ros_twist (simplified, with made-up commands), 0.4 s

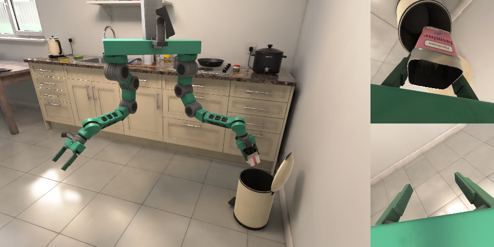R 321 -588 617, 39 -71 -59, -87 -48 0, 104. L 479 515 524, 25 40 -88, 10 89 43, 73. Base. Camera 1391 -312 1271, -85 33 -41, 35 93 2

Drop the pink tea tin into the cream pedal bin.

right_twist: {linear: {x: 0.000, y: 0.000, z: 0.000}, angular: {x: 0.00, y: 0.00, z: 0.00}}
right_gripper: {position: 0.104}
left_twist: {linear: {x: 0.029, y: 0.064, z: -0.185}, angular: {x: 0.05, y: 0.02, z: 0.01}}
left_gripper: {position: 0.062}
cmd_vel: {linear: {x: 0.000, y: 0.000}, angular: {z: 0.000}}
